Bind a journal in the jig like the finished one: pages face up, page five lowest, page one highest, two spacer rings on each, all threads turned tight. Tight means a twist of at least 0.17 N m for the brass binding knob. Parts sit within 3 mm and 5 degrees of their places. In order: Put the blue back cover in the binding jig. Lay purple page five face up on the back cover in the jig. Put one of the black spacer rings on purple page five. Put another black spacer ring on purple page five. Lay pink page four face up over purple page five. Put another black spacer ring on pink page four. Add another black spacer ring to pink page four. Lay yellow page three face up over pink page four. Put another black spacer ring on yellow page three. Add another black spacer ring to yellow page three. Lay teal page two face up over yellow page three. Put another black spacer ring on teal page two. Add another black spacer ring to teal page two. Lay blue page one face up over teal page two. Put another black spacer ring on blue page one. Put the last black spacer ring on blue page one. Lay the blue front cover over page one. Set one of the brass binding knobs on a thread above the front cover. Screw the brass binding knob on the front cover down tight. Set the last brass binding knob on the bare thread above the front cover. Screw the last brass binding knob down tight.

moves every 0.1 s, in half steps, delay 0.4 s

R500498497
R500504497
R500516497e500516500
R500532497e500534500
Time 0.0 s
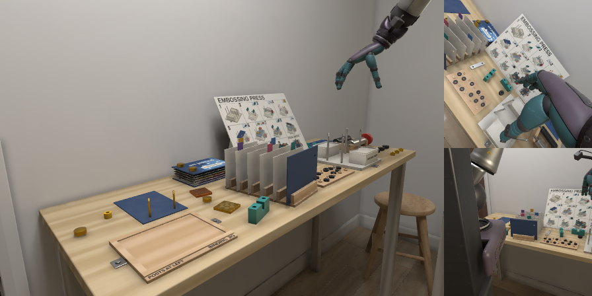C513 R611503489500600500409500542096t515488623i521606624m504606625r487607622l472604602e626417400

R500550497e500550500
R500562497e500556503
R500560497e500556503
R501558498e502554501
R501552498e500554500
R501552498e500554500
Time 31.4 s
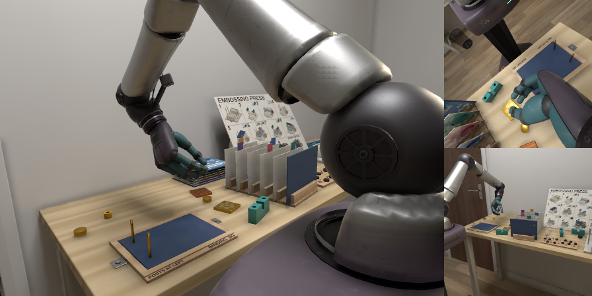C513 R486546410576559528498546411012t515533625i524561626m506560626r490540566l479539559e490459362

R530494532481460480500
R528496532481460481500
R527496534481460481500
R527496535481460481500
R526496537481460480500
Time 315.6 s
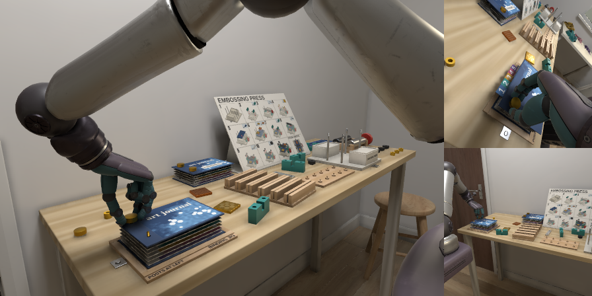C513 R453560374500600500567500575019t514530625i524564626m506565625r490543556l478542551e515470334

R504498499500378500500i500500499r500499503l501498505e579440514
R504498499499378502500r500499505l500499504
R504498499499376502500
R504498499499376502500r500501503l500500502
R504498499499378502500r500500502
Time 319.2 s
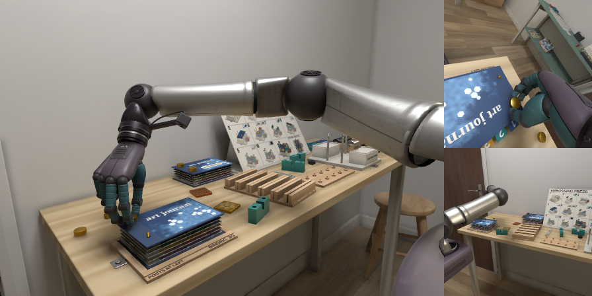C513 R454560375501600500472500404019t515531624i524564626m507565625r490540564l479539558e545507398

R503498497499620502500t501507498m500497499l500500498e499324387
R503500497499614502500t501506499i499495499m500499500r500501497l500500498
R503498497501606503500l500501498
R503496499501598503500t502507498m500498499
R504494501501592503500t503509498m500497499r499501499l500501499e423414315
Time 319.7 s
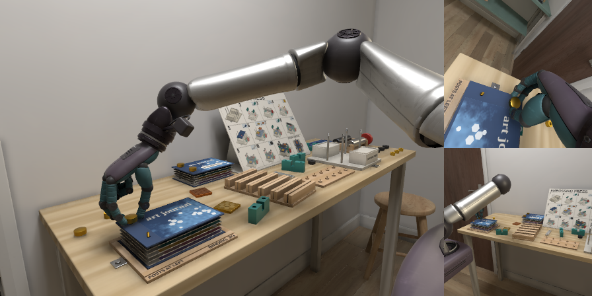C513 R454560375501600500409501459017t515531624i524564625m506563625r490540560l479540554e562485395

R502494501501592503500t503509497m500496498l500501499
R502492501501594503500i498495498r499501499
R502492501502600501500r500502499e439492391
R499492502502610501500e440510423
R499494502502618501500
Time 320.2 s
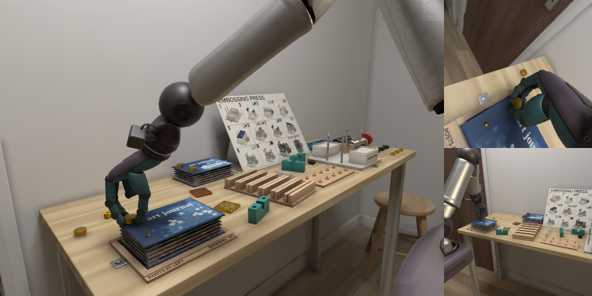C513 R454560374501600500406501533017t514531624i524562625m506564625r490541557l479541552e550454360

R500498500503624499500
R501500498503626499500
R501500498501628498500
R501500496501628498500
R501500496499628497500
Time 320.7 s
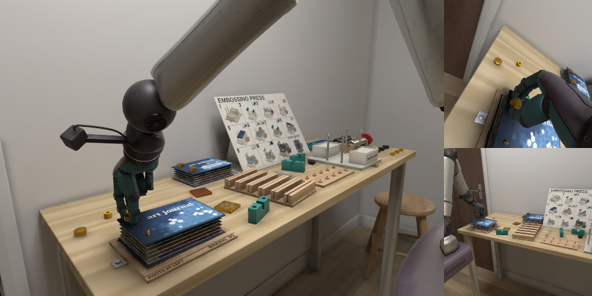C513 R454560374500600499453501588017t515531624i524562625m506563624r490543556l478542551e537452338

R501500496499614497500e424578514
R501500496499578497500
hold
R505500497t501507498i499496499m501498500
hold
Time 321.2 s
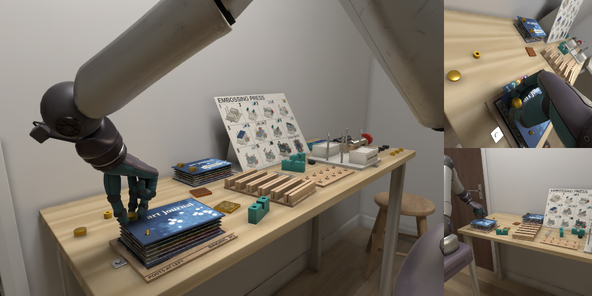C513 R453560374499600501549500587017t514531624i524562625m506563624r490543556l478542551e518467333

hold
hold
R502496501500496500500
R502496501500488500500t500503500i500498500m500499500
R502494501500470500500t500499500i500501500m500501500
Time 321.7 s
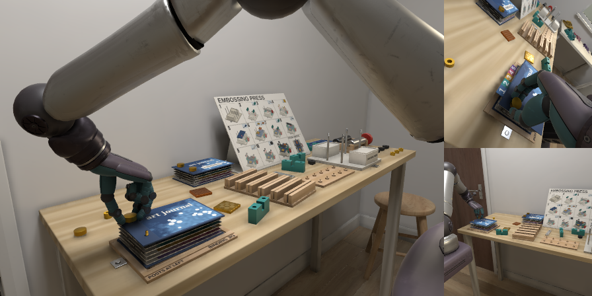C513 R453560374500600500569500572017t514531624i524563625m506564625r490543556l478542551e514471334

R503494499499450502500t500497500i500503500m500503500
R504494499499422502500t500496500i500505500m500504500
R504494499500400500500t500497500m500504500
R506496500500384500500t500497500i500503500r500498502l500499502
R504498499500380500500i500502500r500499504l500499503e579440514
R504498499500378500500r500497504l501497504
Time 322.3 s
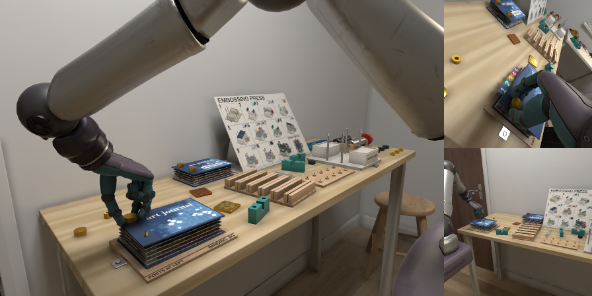C513 R453560374500600500558500581021t515529624i524564625m506566625r490543556l478542551e517468334

R504498499500378500500t501499500r500499505l501499505
R505498497499378502500r500500504
R507498498499380502500r500500504l500500503
R506498500499390502500r500500502
R503498503499400502500r500500502l500500502
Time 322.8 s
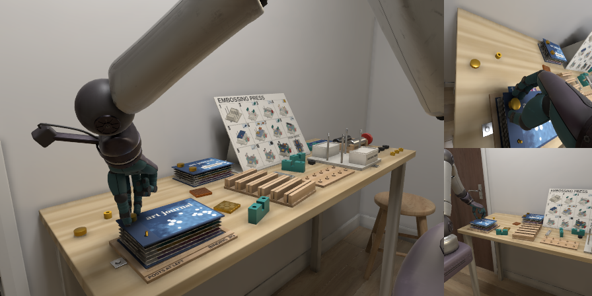C513 R453559374500600500483500599029t514525624i524569625m506570625r490541559l478540554e532455335

R501498504499408502500r500500502e570532647
R501496504499410502500
R503494505499412504500
R503494505497406503500i500501500
R501494504497396503500
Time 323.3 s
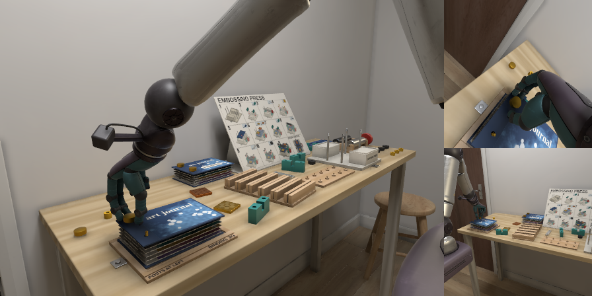C513 R454560374502600500415501553030t515524624i524569625m506570625r490541565l478539559e545451348

R500494506497386501500
R502494507497380501500
R503498505496378501500e464672577
R503500503496376501500
R502502501497398501500
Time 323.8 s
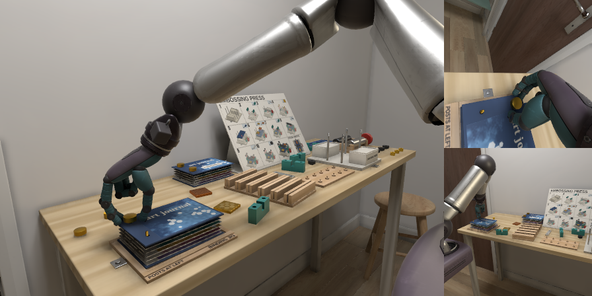C513 R454560374501600501401501488030t515524624i524570625m506570625r490540566l478539560e560470384

R503502499497436501500
R503502499498470499500
hold
hold
hold
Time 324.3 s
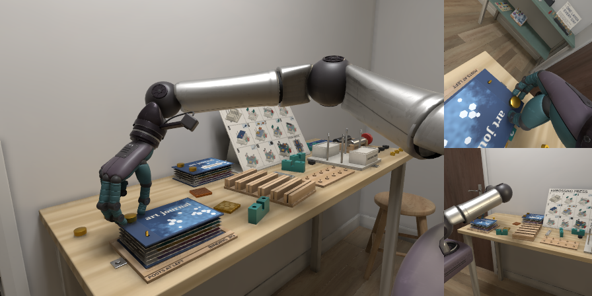C513 R454559375500600500444500417030t515524624i524570625m506570625r490540566l478539560e554502400

R501498498502502501500t500505500i500494500m500495500
R498496499502504501500t500509500i500490500
R500496500500506500500t500503501i500495500m500495500
R500498500500510500500t500503501i499500500m500495500
R502498501500520500500t500502499i499498499m500499499
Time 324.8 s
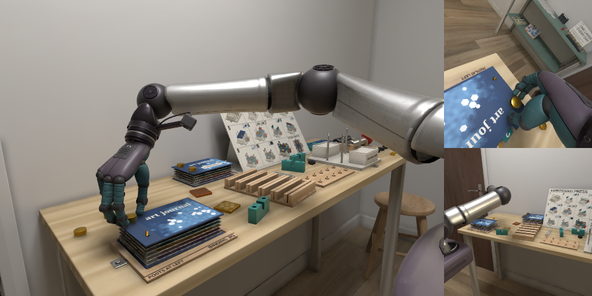C513 R454560375500600499456499410030t515524624i524570625m506570625r490540566l478539560e551504400

R503498499500534500500t500506498i499495499m500497499r500500498l501500498
R503498499500564500500t500507498r500500497e549458503
R504498499500594500500t501507498i500495499m500496499r500500497l501500497
R505498497500614500500t502508498r500500497
R505500497500620500500t502509498i499495499r500500497l500500498
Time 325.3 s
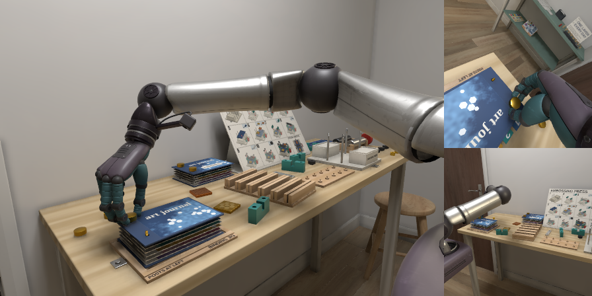C513 R453559375500600500450500413020t515529625i523565625m506564626r490540566l478539560e552503400

R506502495499618502500t503510497m499495498r500500497l500500498
R506502495501614503500t503511497i499494499r500500497l500500498
R505502497502606501500r500500497l500501498
R506500500502598501500m500494498l500501498
R506500502500594500500i499497499r500501498l500501498e423418315
